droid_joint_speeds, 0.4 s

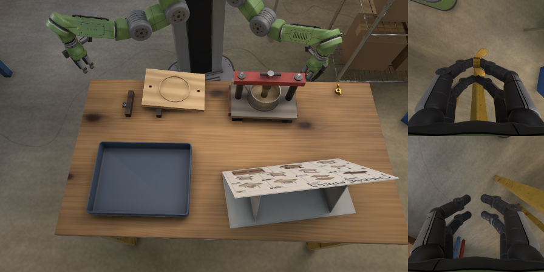R joints 87 -24 87 51 118 151 -1, 104 -586 731, 1 0 -100, 86 52 1, 17, tips 18 -17 147, 18 17 147, -18 17 147, -18 -17 147. L joints 40 -19 63 68 122 146 6, 374 441 660, -1 -1 -100, -24 97 0, 3, tips 18 10 146, 18 -9 147, -18 -6 146, -18 5 146. Torso joints 505. Base. Camera 1070 -230 1790, -41 8 -91, 23 97 -2

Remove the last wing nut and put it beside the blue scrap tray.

[0.00, -0.01, 0.01, 0.00, 0.01, -0.01, 0.01, 0.86, 0.000, 0.000, 0.000, 0.000, 0.000, 0.000, 0.000, 0.000, 0.000, 0.000, 0.000, 0.000, 0.00, 0.00, 0.00, 0.00, 0.01, -0.01, 0.01, 1.00, 0.000, 0.000, 0.000, 0.000, 0.000, 0.000, 0.000, 0.000, 0.000, 0.000, 0.000, 0.000, 0.078, 0.000, 0.000, 0.000]
